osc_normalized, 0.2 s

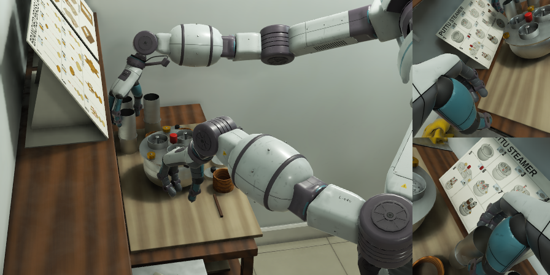R 925 -173 147, 0 0 -100, 59 81 0, 66, tips 21 15 153, 33 101 155, 9 101 154. L 661 304 206, 0 0 -100, -87 49 0, 33, tips 22 -31 153, 34 -84 155, 9 -84 154. Base. Camera 451 1608 1174, 10 -85 -52, -99 -12 1

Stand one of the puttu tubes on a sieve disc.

[-0.001, -0.003, -0.022, 0.001, 0.002, -0.006, -0.11, 0.000, 0.000, 0.000, 0.000, 0.000, 0.000, 0.000, 0.000, 0.000, 0.000, 0.000, 0.000, 0.000, 0.000, 0.000, 0.45, 0.000, 0.000, 0.000, 0.000, 0.000, 0.000, 0.000, 0.000, 0.000, 0.000, 0.000, 0.000]
